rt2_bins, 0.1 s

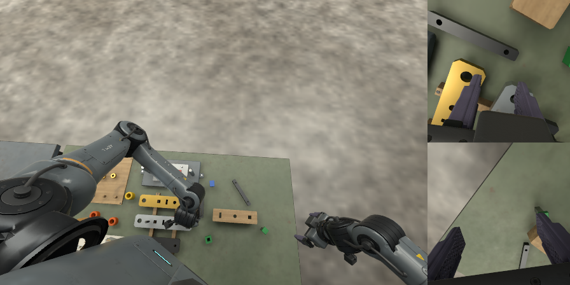R 350 -300 212, 0 0 -100, -98 18 0, 94. L 137 98 84, 0 0 -100, -70 -72 0, 46. Base. Camera 207 31 940, 30 20 -93, 56 -83 0

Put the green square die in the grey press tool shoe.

0 128 128 128 128 128 128 0 121 114 127 128 128 132 131 128 128 128
